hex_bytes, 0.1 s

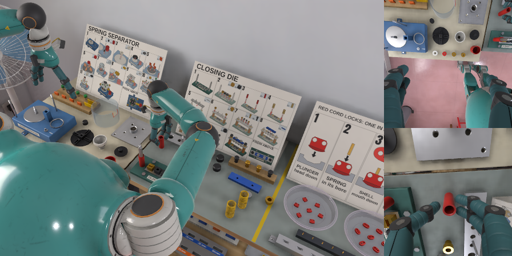R -96 945 901, 0 100 0, 50 0 87, 25, tips 0 -22 146, 12 21 146, -12 21 147. L -416 666 852, 0 100 0, 87 0 -49, 126, tips 0 75 145, 12 -74 147, -12 -74 147. Base. Camera 1794, 2 70 71, 100 -3 0

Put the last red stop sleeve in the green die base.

800800800800800800D8D8008368018007CC8018007C6800800800800800800800000800800800800800800800800800800800800
